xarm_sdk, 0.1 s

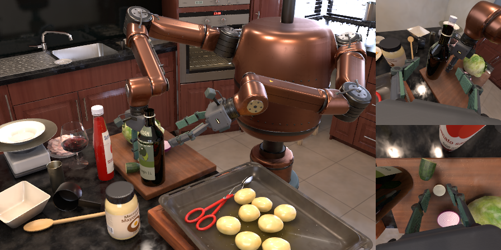R 482 -506 54, 0 0 -100, -50 -87 0, 53. L 582 -357 217, 0 -87 -50, -100 0 0, 110. Camera 1575 -156 766, -88 -15 -46, -16 99 -1
right.set_servo_cartesian([481.8, -506.0, 53.6, -179.9, 0.1, -30.0])
right.set_gripper_position(328)
left.set_servo_cartesian([581.6, -357.1, 216.7, -179.8, -60.0, -90.3])
left.set_gripper_position(678)

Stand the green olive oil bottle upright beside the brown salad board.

right.set_servo_cartesian([482.1, -506.5, 48.1, -179.8, 0.1, -30.0])
left.set_servo_cartesian([581.6, -357.2, 216.8, -179.8, -60.0, -90.3])
